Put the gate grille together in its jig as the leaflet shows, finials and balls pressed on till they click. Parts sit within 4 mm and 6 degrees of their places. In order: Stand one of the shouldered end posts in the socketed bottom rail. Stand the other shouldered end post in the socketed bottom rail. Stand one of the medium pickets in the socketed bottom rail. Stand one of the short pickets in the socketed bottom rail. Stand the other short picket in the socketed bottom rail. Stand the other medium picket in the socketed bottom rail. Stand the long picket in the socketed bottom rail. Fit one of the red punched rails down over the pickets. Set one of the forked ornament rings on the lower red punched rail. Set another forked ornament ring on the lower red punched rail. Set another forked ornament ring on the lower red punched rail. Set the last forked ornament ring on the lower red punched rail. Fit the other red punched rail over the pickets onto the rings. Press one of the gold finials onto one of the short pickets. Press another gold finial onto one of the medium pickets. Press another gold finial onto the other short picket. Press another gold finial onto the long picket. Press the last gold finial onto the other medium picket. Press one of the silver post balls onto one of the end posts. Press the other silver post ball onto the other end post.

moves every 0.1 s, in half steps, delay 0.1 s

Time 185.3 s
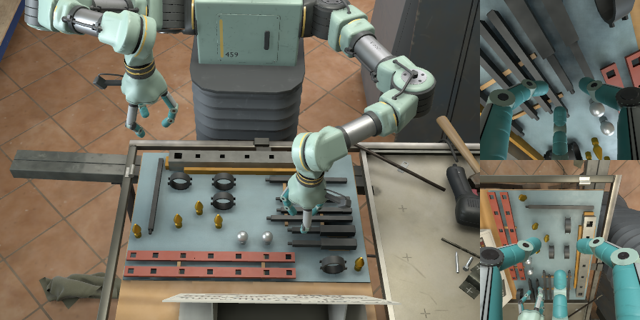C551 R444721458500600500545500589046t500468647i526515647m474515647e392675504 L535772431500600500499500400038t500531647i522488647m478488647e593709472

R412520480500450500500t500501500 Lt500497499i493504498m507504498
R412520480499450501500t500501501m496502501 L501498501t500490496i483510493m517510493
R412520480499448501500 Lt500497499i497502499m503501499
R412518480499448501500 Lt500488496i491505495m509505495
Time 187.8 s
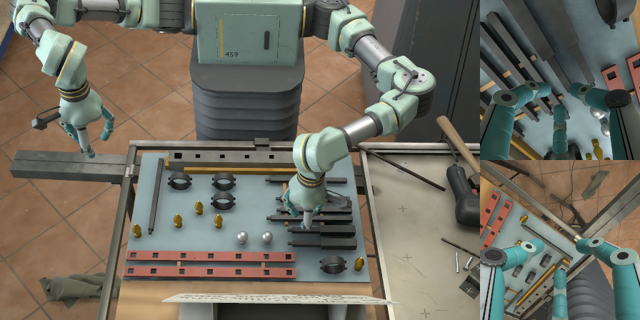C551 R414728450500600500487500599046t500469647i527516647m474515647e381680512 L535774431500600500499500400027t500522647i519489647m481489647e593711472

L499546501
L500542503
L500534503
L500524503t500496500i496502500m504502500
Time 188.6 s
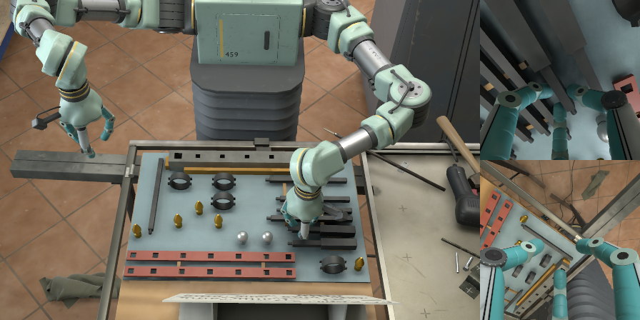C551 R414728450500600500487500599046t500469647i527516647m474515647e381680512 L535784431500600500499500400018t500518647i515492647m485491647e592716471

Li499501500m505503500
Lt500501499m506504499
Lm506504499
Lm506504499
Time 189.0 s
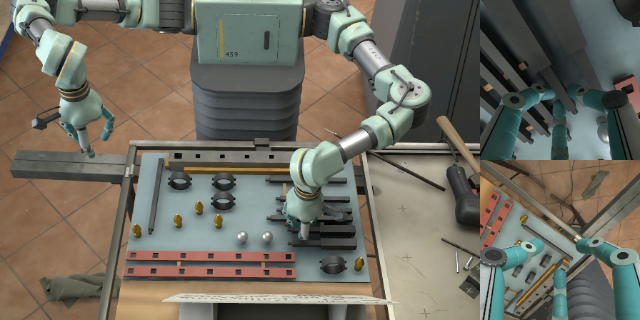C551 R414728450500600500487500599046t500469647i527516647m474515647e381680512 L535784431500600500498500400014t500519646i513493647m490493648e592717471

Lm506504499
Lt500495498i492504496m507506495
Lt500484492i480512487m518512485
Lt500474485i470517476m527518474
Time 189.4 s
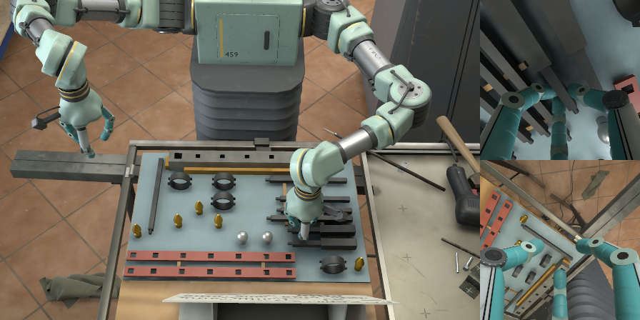C551 R414728450500600500487500599046t500469647i527516647m474515647e381680512 L535784431500600500498500400009t500519646i510494646m495495647e592717471

L503492503t500473484i472517476m527518474
L506480503499500501500
L509462503499500504500m527518474
L514444502499500507500t500475485
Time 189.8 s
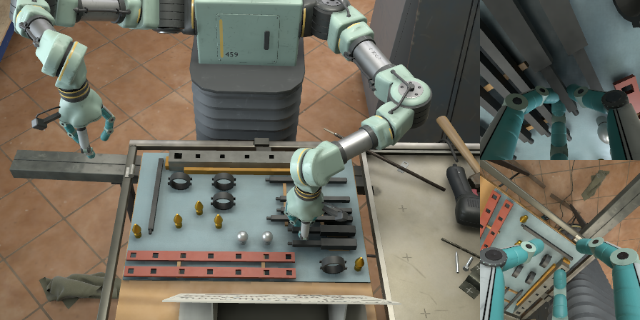C551 R414728450500600500487500599046t500469647i527516647m474515647e381680512 L535783431500600500499500400004t500517645i507496644m496496645e593716471

L521432501499500507500i474516477
L528426502500500508500
L537424502500500508500
L545424501500500508500
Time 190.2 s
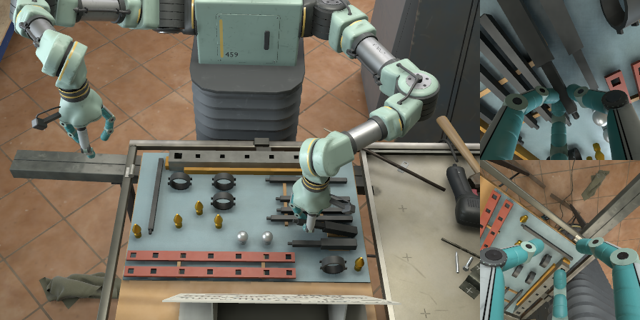C551 R414728450500600500487500599046t500469647i527516647m474515647e381680512 L538774431496600500499500400004t500517645i506495644m497496645e598710474

L557424501500500508500
L568426504500500508500
L578432502500500511500
L582440503501500517500
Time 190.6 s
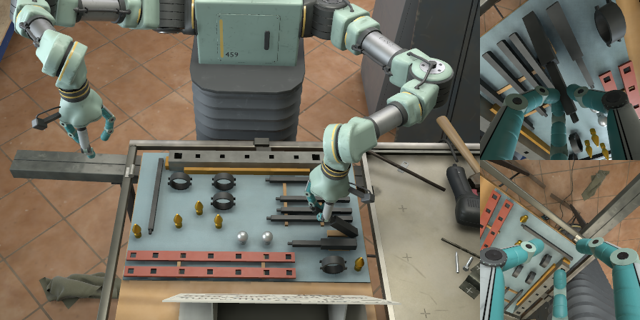C551 R414728450500600500487500599046t500469647i527516647m474515647e381680512 L547762430490600500499500400004t500517645i506496644m497496645e606705480

L581450502501500523500
L575456502501500531500
L568456501500500538500
L559452501500500544500
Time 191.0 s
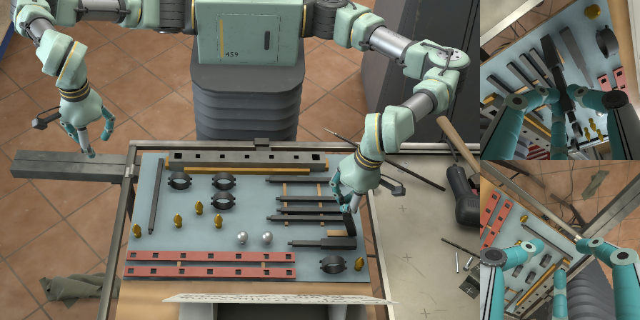C551 R415728450500600500487500599046t500469647i527516647m474515647e381680512 L559755430477597501499500400004t500518645i507496644m497496645e617706487

L554438501499500545500
L550422503500500547500
L544416503500500544500
L538418503500500538500
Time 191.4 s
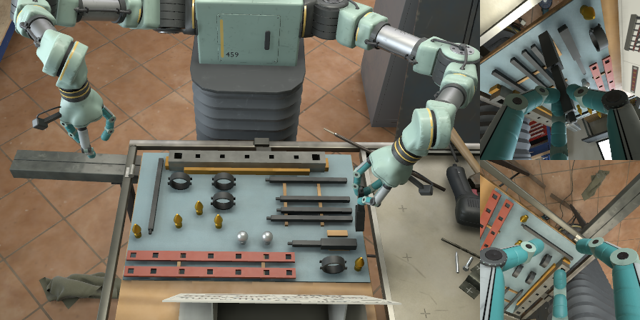C551 R415728450500600500487500599046t500469647i527516647m474515647e381680512 L567745430453588501499500400004t500518645i507496644m497496645e624707494

L527434503499500527500
hold
hold
L500492503
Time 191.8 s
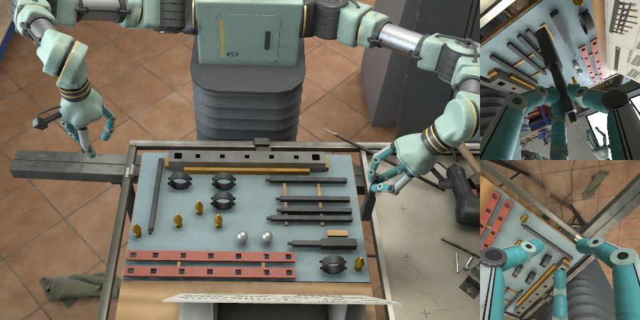C551 R415728450500600500487500599046t500469647i527516647m474515647e381680512 L571735430441581501499500400004t500518645i507496644m497496645e625707496

hold
hold
hold
hold
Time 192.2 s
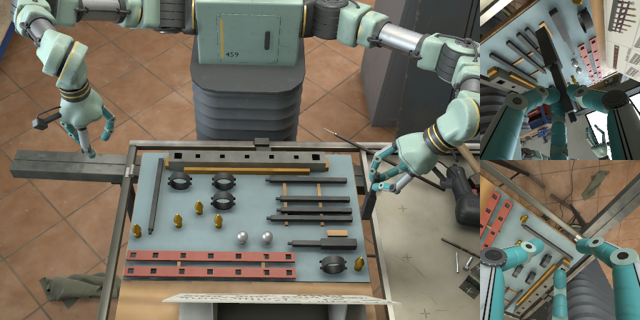C551 R415728450500600500487500599046t500469647i527516647m474515647e381680512 L571735430441581501499500400004t500518645i507496644m497496645e625707496

hold
L496496504
hold
hold
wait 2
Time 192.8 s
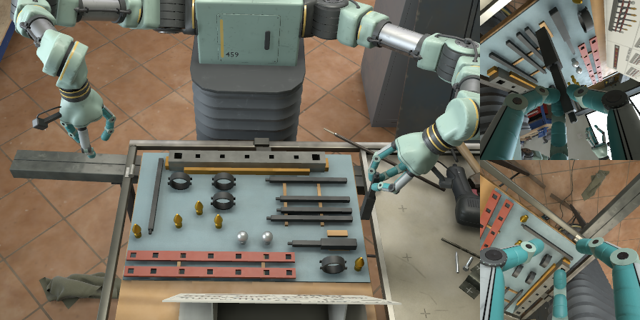C551 R415728450500600500487500599046t500469647i527516647m474515647e381680512 L571735430441581501498500400004t500518645i507496644m497496645e625707496

L491496524
L482496549
L468498580
L459498602500498503500
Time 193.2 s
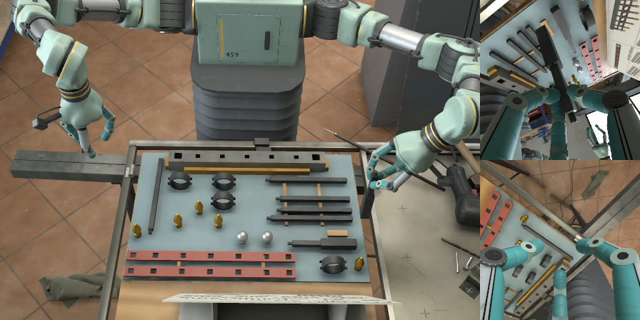C551 R415728450500600500487500599046t500469647i527516647m474515647e381680512 L569736434441581501499500400004t500518645i507496644m497496645e628708499

L454500616
L450500623
L450502626501498501500
L450502626
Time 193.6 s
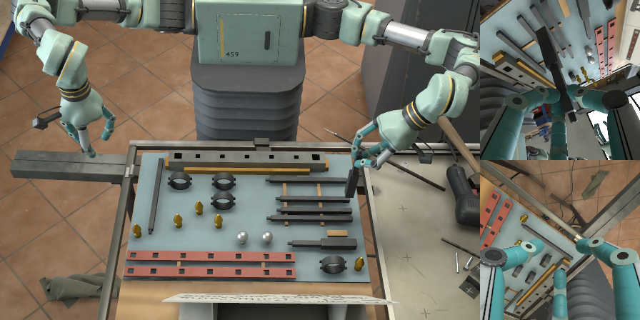C551 R415727450500600500487500599046t500469647i527516647m474515647e381680512 L562736452440580500500500400004t500518645i507496644m497496645e636711509

L450500626501498501500
L449502625
L453504617501498501500
L458508606
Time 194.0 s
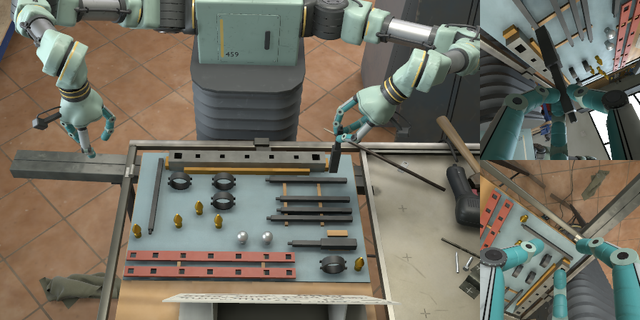C551 R415728450500600500487500599046t500469647i527516647m474515647e382680512 L554737471440580500501500400004t500518645i507496644m497496645e640713517

L468516580e512502525
L478524556e508500518
L488528530e506506511
L495526514e504508507
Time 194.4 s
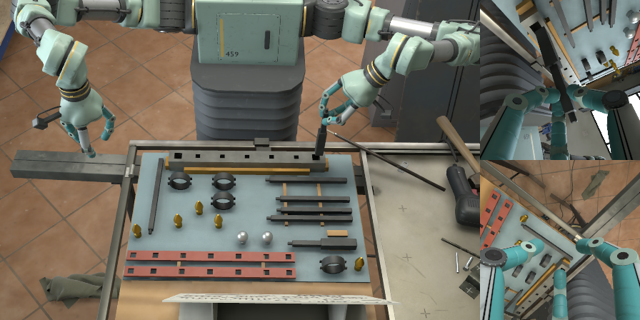C551 R415728450500600500487500599046t500469647i527516647m474515647e382680512 L549741484440580499502501400004t500518645i507496644m497496645e642713521

L499516507
hold
hold
hold
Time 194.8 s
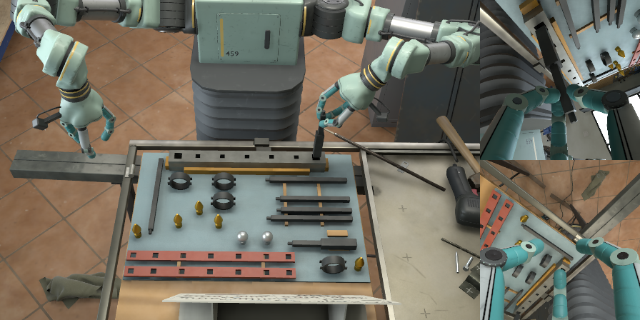C551 R415728450500600500487500599046t500469647i527516647m474515647e381680512 L549744485440580500502501400004t500518645i507496644m497496645e642714521

L499498501
L499502501
L499506501
L499506501
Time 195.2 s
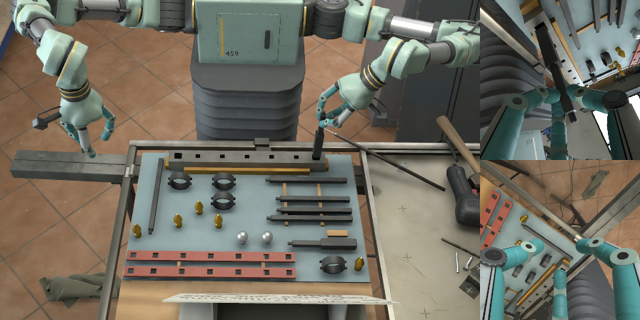C551 R415728450500600500487500599046t500469647i527516647m474515647e381680512 L549744485440580500501501400004t500518645i507496644m497496645e642714521

L499508501
L500508503
L500510503
L500508503
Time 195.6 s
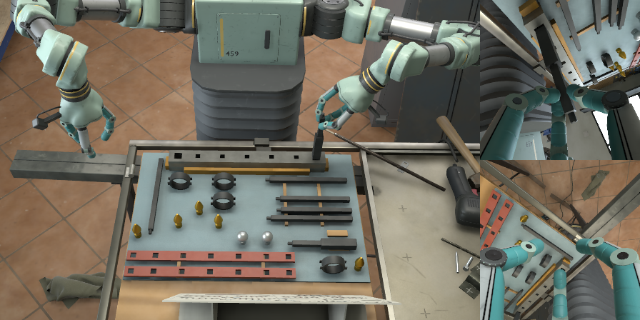C551 R415728450500600500487500599046t500469647i527516647m474515647e381680512 L549746485440580500501501400004t500518645i507496644m497496645e642715521

L500506503
hold
hold
hold
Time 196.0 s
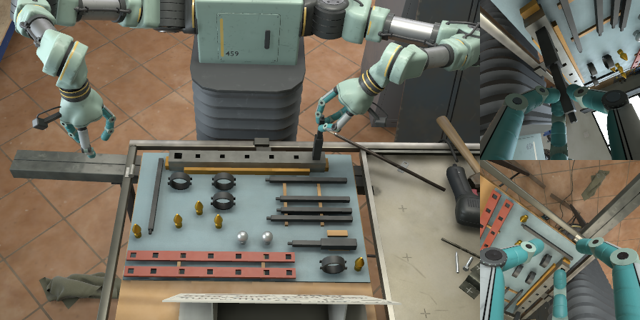C551 R415728450500600500487500599046t500469647i527516647m474515647e381680512 L549748485440580500501501400004t500518645i507496644m497496645e642715522

hold
L500500503
L500506503499500501500
L500514503
L502520504
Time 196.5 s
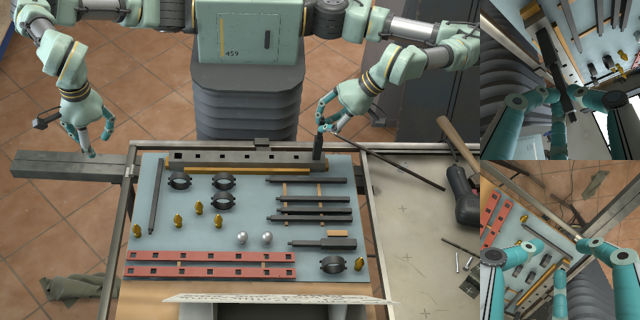C551 R415728450500600500487500599046t500469647i527516647m474515647e381680512 L549749485439579500501501400004t500518645i507496644m497496645e643716522

L502522504
L500524503
L500522503
L500520503t500480490i479512484m521514482
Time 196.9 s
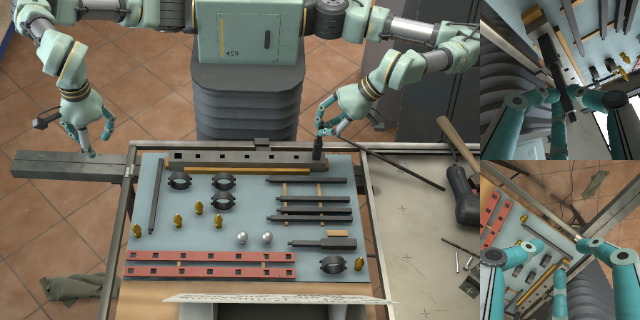C551 R415728450500600500487500599046t500469647i527516647m474515647e381680512 L549753485439579500501501400004t500518645i507496644m497496645e643718523

Lt500493497i492505496m508505495
Lt500501500i501500500m499500500
Lt500502500i502499500m498499500
Lt500503499i503499499m498499499
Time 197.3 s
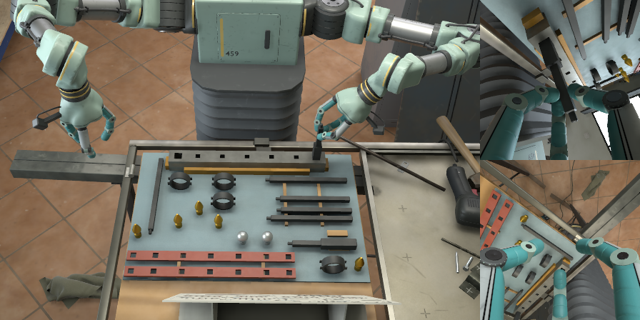C551 R415728450500600500487500599046t500469647i527516647m474515647e381680512 L549755485439579500501500400009t500520646i508495645m495495646e643718523

Lt500503499i503498499m497498499
L499498501t500510500i511494501m483492500
Li512493502m481491501
Lt500504501m486494502
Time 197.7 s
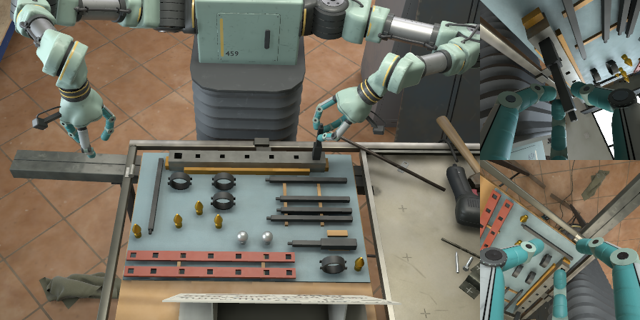C551 R415728450500600500487500599046t500469647i527516647m474515647e382680512 L549755485439579499501500400029t500528646i517490645m484489645e643718523

Lt500498501i506497502
hold
L500498506t500498500
L499498507
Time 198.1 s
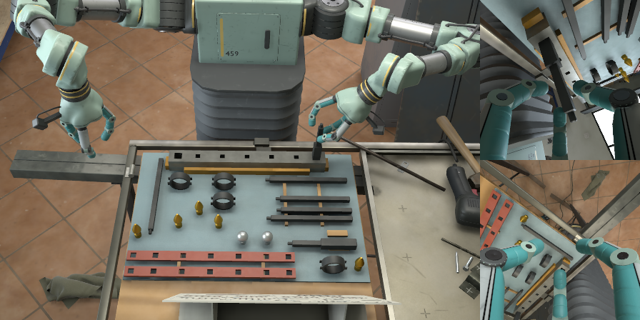C551 R415728450500600500487500599046t500469647i527516647m474515647e382680512 L549755485439579499501500400036t500527647i522487647m477486647e643718523

hold
hold
hold
L500486503
L500472503
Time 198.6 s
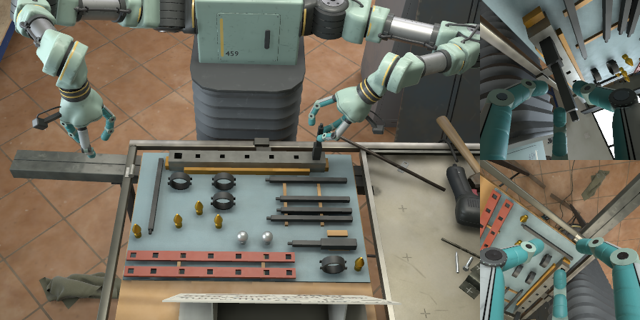C551 R415728450500600500487500599046t500469647i527516647m474515647e382680512 L549755485439579500501500400036t500526647i522487647m477486647e643718524

L500446500
L500428494
L499422477500500494500
L497428456500500489500t500496500i497502500m503502500
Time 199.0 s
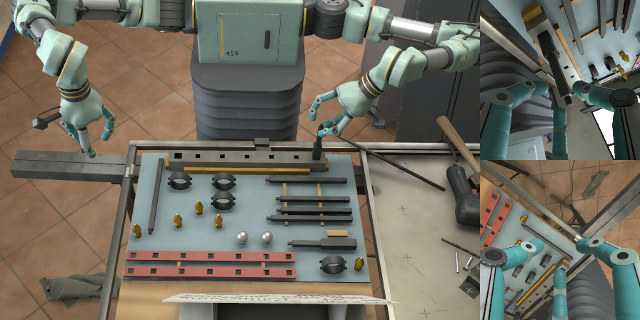C551 R415728450500600500487500599046t500469647i527516647m474515647e382680512 L549747485439579499502500400036t500526647i522487647m477486647e642715521

L495452427499500480500t500496499i495503498m505503498
L490478403499502475500t500488495i484509492m515509493e443464400
L484508389501502470500t500498499i496502499m503502499e435466394
L478532386500502467500t500491497i489506496m510506496e426470395
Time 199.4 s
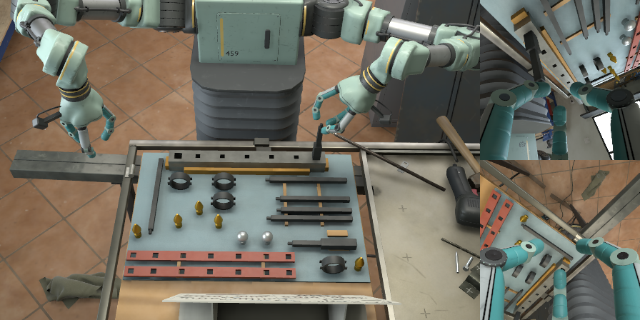C551 R415728450500600500487500599046t500469647i527516647m474515647e382680512 L548740473448585500501500400018t500519644i514492643m486491643e635710507

L471550388499500466500t500504503i507496504m494497504e415474395
L467564392498500465500t500499500i498501500m502502500
L464570395498502465500t500506503i508495504m493496504
L464574395498502465500i505497502
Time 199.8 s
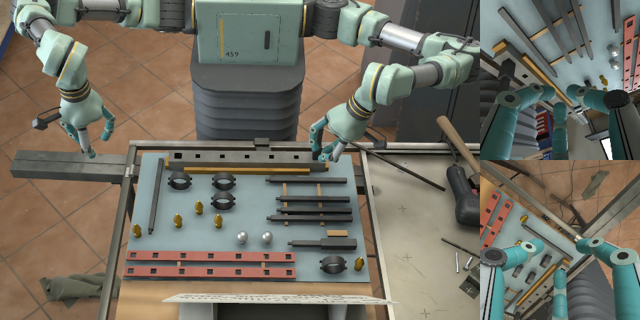C551 R415728450500600500487500599046t500469647i527516647m474515647e382681512 L544749454464593500500501400018t500519645i514492644m486492645e621706491

L464574395498502465500
L466576393498500465500
L466574396498500468500
L467572401498502468500
